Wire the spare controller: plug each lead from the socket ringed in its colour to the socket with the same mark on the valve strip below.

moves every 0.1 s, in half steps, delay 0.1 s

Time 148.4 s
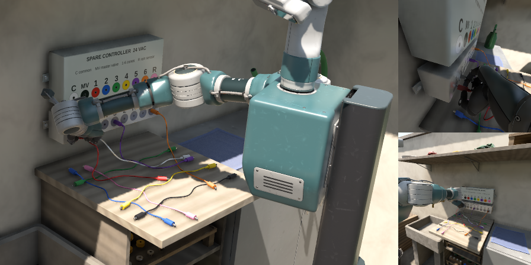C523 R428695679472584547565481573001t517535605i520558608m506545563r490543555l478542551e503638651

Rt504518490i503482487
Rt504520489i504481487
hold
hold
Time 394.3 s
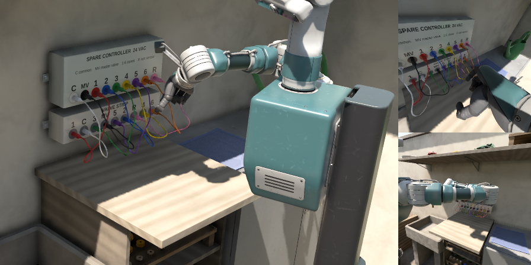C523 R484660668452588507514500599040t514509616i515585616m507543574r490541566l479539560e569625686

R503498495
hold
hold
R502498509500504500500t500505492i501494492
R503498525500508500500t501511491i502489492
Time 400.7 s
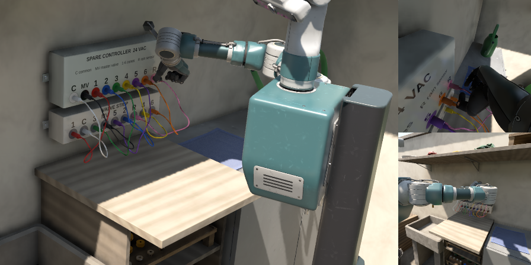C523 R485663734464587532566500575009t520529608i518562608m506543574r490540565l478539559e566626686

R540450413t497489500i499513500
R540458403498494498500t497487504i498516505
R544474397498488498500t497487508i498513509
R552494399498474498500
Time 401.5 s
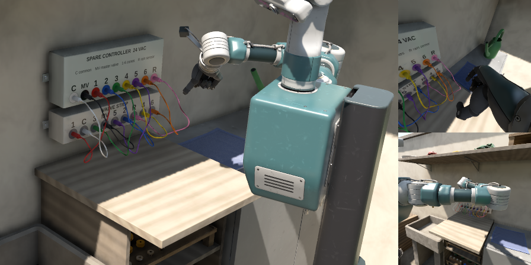C523 R506657697456588518537499593039t514510615i515584616m506543574r490540566l478539559e595623683

R521514472498474500500
R507506487
R501500494500496500500
hold
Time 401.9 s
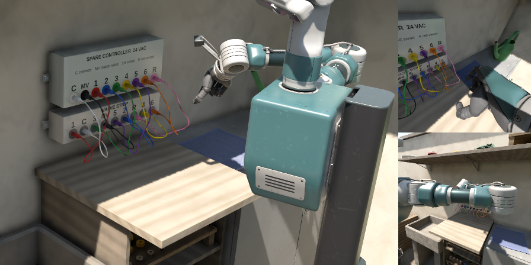C523 R510660692454588510521500598040t515509616i515585616m506543574r490540566l478539559e608621678

hold
hold
hold
hold
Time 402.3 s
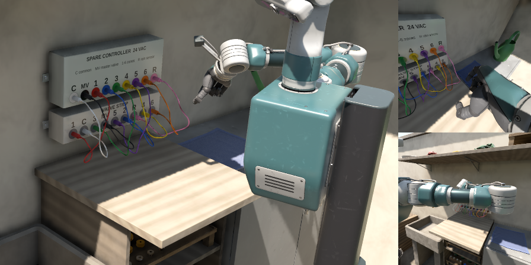C523 R510660692454588510521500598040t515509616i515585616m506543574r490540566l478539559e608621678

hold
hold
hold
hold
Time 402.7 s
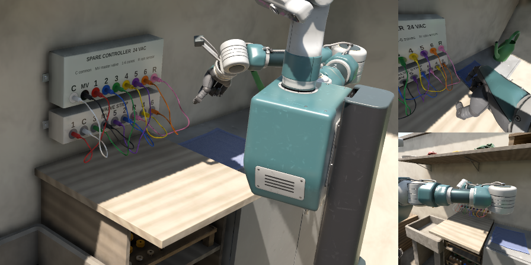C523 R510660692454588510521500598040t515509616i515585616m506543574r490540566l478539559e608621678

done
